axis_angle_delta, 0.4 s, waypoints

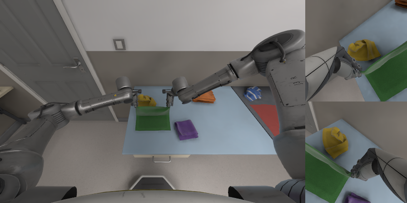R 622 -119 916, -28 5 -96, 96 5 -27, 0, tips 17 43 136, 25 53 135, 7 54 137, -11 52 132. L 623 127 916, -28 -5 -96, -96 5 28, 0, tips 17 -40 136, 28 -54 136, 7 -53 135, -11 -51 132. Base. Head 0 48. Camera 136 1 1498, 67 0 -75, 0 -100 0

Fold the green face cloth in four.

right position: -2.2 -0.1 -2.4; rotation: 0.02 -1.00 0.00 11.5; thumb: 0.3 2.5 -0.9; index: -0.4 -1.3 -0.6; middle: -0.1 -0.8 -0.5; ring: 0.0 0.0 0.0
left position: -2.2 -0.1 -2.4; rotation: -0.06 -1.00 0.04 11.8; thumb: 0.3 -2.7 -1.0; index: -0.6 1.4 -0.6; middle: -0.1 0.5 -0.3; ring: 0.0 0.0 0.0
base: 0.0 0.0 0.0
